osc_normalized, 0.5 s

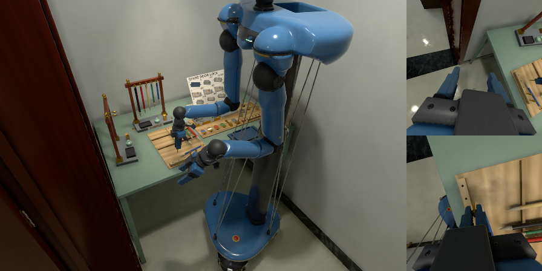R 393 -156 913, 13 5 -99, 25 -97 -2, 11. L 420 222 1063, 62 -23 -75, -23 -97 11, 62. Base. Camera 490 962 1851, -17 -77 -61, -97 23 -1

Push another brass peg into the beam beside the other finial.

[0.443, -0.365, 0.330, 0.105, -0.517, -0.098, 0.99, 0.000, 0.000, 0.000, 0.000, 0.000, 0.000, -0.30, 0.000, 0.000, 0.000]
